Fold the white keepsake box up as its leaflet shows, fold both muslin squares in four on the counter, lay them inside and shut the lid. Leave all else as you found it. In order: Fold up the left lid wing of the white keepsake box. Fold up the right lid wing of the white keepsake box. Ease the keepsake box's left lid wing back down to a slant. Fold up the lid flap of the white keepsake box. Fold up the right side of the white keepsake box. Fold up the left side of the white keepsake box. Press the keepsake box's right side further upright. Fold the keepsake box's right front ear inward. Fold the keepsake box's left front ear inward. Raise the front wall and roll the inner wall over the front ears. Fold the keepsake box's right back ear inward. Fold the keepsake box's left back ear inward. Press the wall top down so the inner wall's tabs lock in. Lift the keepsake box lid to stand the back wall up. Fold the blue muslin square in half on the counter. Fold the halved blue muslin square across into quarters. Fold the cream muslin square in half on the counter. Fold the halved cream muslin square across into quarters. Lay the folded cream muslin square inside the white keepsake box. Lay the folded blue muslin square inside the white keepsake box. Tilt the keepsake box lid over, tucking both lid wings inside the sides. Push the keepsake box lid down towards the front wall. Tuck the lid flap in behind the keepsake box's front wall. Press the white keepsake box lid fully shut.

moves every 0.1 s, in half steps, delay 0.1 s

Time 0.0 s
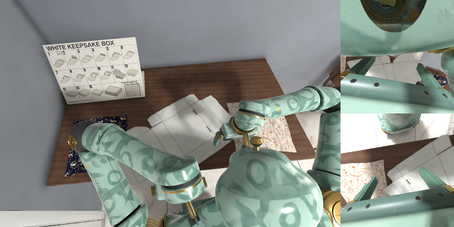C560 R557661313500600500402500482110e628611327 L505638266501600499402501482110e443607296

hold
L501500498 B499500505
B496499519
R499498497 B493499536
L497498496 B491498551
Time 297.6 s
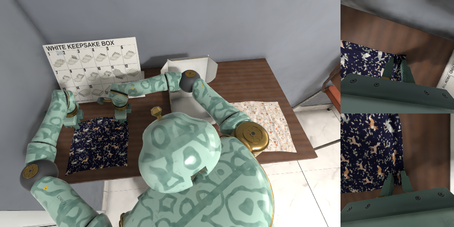C560 R435689353479598496484500599020e518635368 L380690345480598497484500599020e401631275

L499506497
hold
hold
hold
L501508498
hold
hold
L501506498
hold
hold
hold
R500504500 L499508497
hold
R500506500
L501506498
hold
hold
L501508498
hold
hold
L499506497
hold
hold
hold
L501508498
hold
R500504500
L501506498
R500506500
hold
hold
L499508497
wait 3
L501506498
hold
hold
L501508498
R500504500
hold
R500506500 L499506497
R500506500500500500496 L499506497500500500496
hold
hold
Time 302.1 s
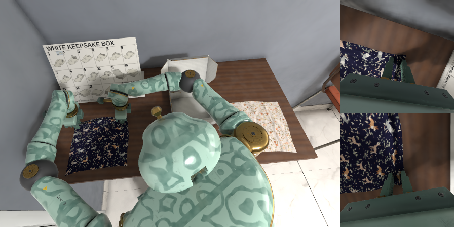C560 R435689353479598496485500599019e518635368 L380690345480598497484500599019e400631275

R501506498500498500497 L501508498497500501497
hold
L501506498498500499500
R500506500498500499497 L501506498498500499497
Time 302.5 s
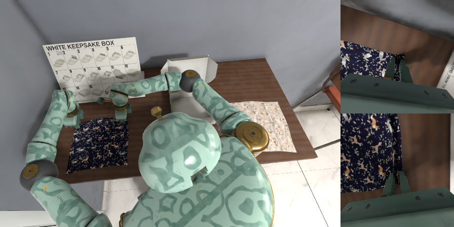C560 R435689353479598497484500599013e518635368 L380690345479598497484500599014e401631275

hold
R500504500500500500497 L499506497498500499497
hold
R501506498501500498503 L499508497500500500503
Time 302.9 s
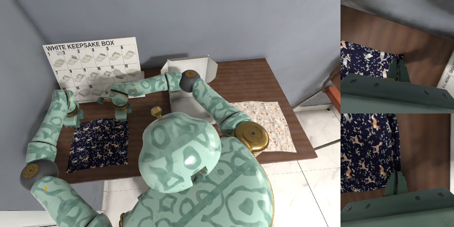C560 R435689353479598496484500599006e518635368 L380690345479598496484500599006e401631275

hold
R500506500498500499495 L499506497498500499495
L499506497498500499500
hold
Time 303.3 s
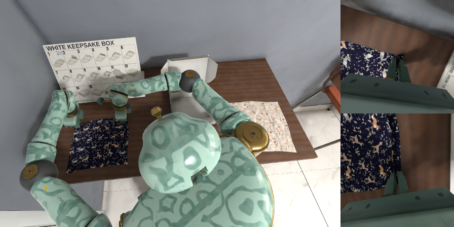C560 R435689353479598496484500599003e518635368 L380690345479598497484500599006e401631275

hold
hold
L501508498
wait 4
R501498498 L500500496
R503492495 L501494494
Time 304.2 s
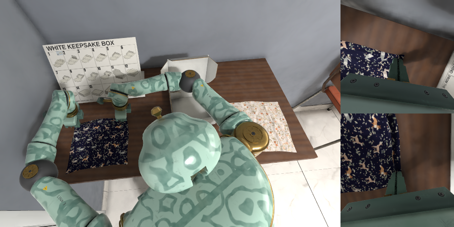C560 R435689353479598496484501599002e518635368 L380690345479598497484500599002e401631275

R502482487502500501500 L502484487500500500500
R504474482 L504474482502500501500
R504472478504500500500 L504472478504500500500
R504476478 L503476477504500500500
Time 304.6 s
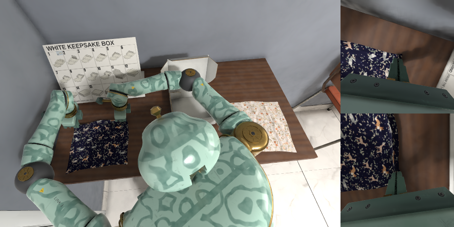C560 R436686351479598497484500599002e518633368 L381687343479598497484500599002e399629272

R503478477504500500500 L503478475
R503478477504500500500 L505476476504500500500
R503480475506500501500 L505478476506500501500
R504480473506500501500 L504480473506500501500
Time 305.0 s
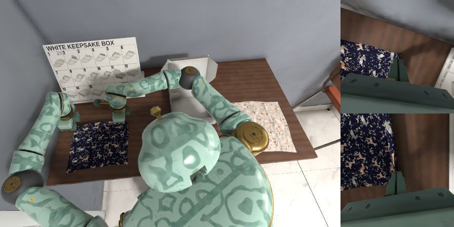C560 R436681346479598500484497599002e517629368 L381682338479598500484496599002e395627265

R504482473506500501500 L504482473506500501500
R504482473508500502500 L504484473506500501500
R504484473510500503500 L505484471508500502500
R505484471510500503500 L505484471509500500500
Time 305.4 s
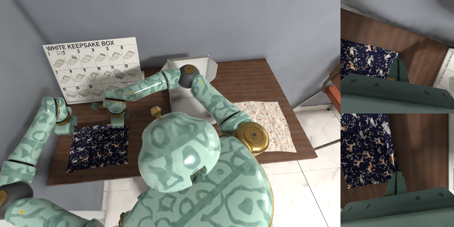C560 R437677341478597505484491598002e515626366 L382678333478597505484491598002e391626257

R505484471508500502500 L505484471509500500500
R504486473509500500500 L505486471509500500500
R504488473511500501500 L505488471510500503500
R505488471510500503500 L505490471510500503500
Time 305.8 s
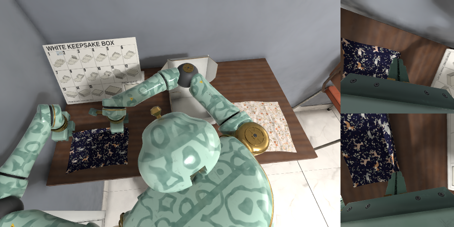C560 R438674335477597511484485598002e513622364 L383675327477597512485484598002e389626248

R505494471510500503500 L505494471511500501500
R505498471511500501500 L505498471509500500500
R503502470511500501500 L503504470508500502500
R504506469510500503500 L505506471510500503500
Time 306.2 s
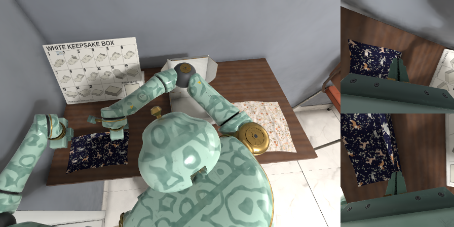C560 R439673329475595519485477596002e510619361 L384674321475595519485477596002e387627239

R506510470510500503500 L505508471511500501500
R505510471511500501500 L505508471511500501500
R505510471511500501500 L505510471511500501500
R502510470510500503500 L501514467511498501500
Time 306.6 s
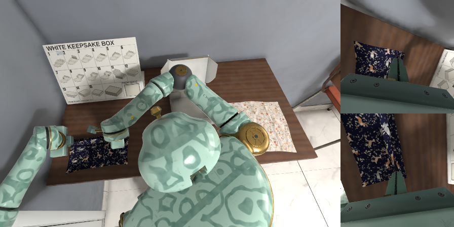C560 R440675324474593526485470594002e507617358 L386676316474593526486470594002e386630230

R500510464511500501500 L497516461511498501500
R495496493501500498500 L495496493501500498500 B500500500
R494490508 L495498493
hold
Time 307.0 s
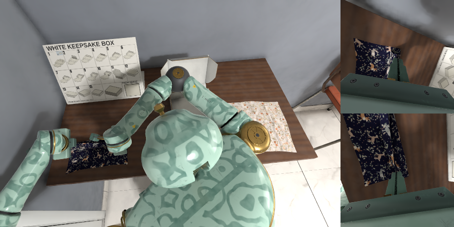C560 R442677321473592530486465593002e505617355 L387676315474592529486467593002e386631227

hold
hold
L499502497 B500500500
L504502502
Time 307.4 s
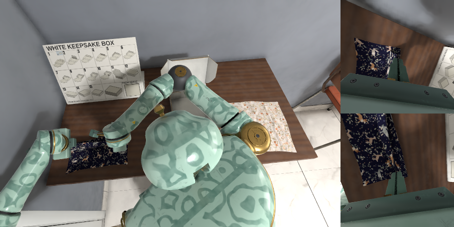C560 R441676322473592529486467593002e506617356 L388676315474592529486467593002e386631228

L509502504
L508502506
hold
hold
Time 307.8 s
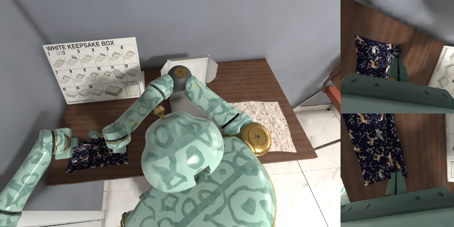C560 R441675321473592529486467593002e506617356 L390676315474592529486467593002e386631229

hold
hold
hold
Le500488500
Le502468501
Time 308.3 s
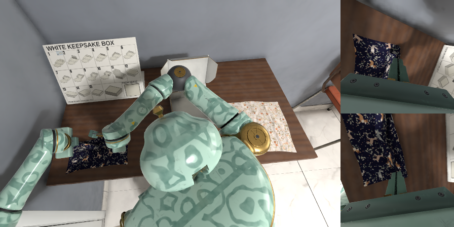C560 R441676322474592529486467593002e506617356 L390676316474592529486467593002e386631230

Le504452497
Le505448498
R500498496 L500500496500500500500 B500500500
hold
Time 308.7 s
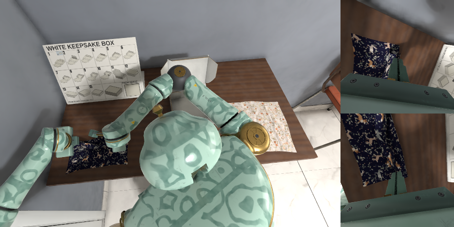C560 R441676322474592529486467593002e506617356 L390676317474592529486467593002e387626230

hold
hold
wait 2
R498498499 L498500499 B499499500
R493498501 L495500502 B498497502
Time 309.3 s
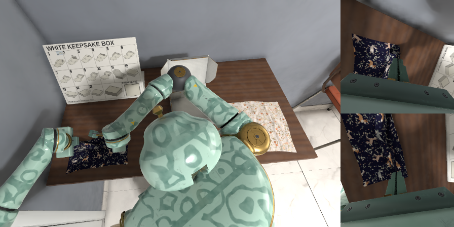C560 R441676322474592529486467593002e506617356 L390676317474592528486467593002e387626230

R489498504500502500500 L490500506500502500500 B497494504
R488498505 L487498509 B495491506
R488500507502504501500 L485498513500504500500 B493489506
R483498507 L485496513 B493488507
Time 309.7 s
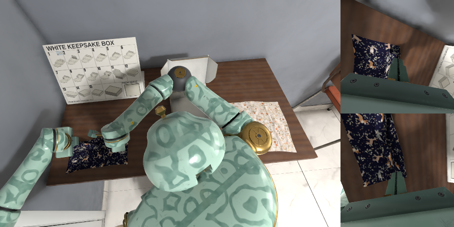C560 R441676322474592529486467593002e507617356 L389677317474592528486468594002e389626230

R480498508 L482498513502504501500 B493488508
R482500509500502500500 L482500513 B493488508
R486500506499504502500 L483498512500502500500 B493489507
R487498505 L486496511500502500500 B494490506
